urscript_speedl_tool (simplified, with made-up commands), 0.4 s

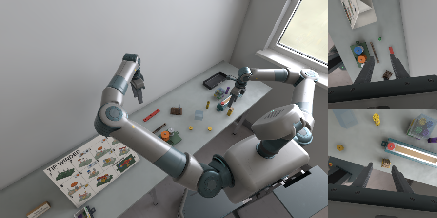R 482 937 823, -1 100 0, 67 1 74, 60. L -158 750 698, 0 100 -1, -54 0 84, 50. Base. Camera 1077, -1 77 63, 100 1 0

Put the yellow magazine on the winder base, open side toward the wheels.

right: speedl(in_tool([-0.008, 0.010, 0.055, 0.00, 0.00, 0.00]), a=5)
right: rq_move(135)
left: speedl(in_tool([0.000, 0.001, 0.001, 0.00, 0.00, 0.00]), a=5)
left: rq_move(155)
set_base([0.000, 0.000, 0.000])
